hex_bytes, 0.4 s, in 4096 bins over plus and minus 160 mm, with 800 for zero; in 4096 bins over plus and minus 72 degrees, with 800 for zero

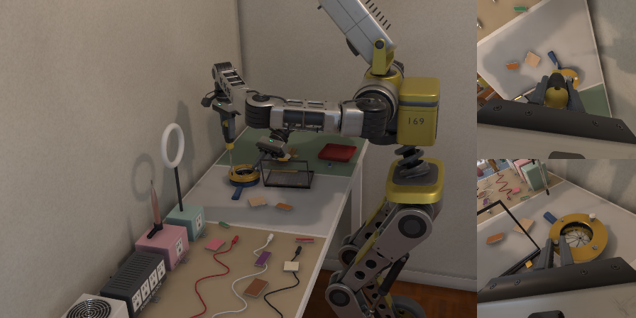R 1 892 1844, -60 50 -62, -72 0 70, 13. L -88 712 1752, 0 100 0, -53 0 85, 33. Base. Camera 949, -3 42 91, 100 8 0

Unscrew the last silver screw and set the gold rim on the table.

8637F77C37FF8117FEFFE8047FE800800800800FFF800800800
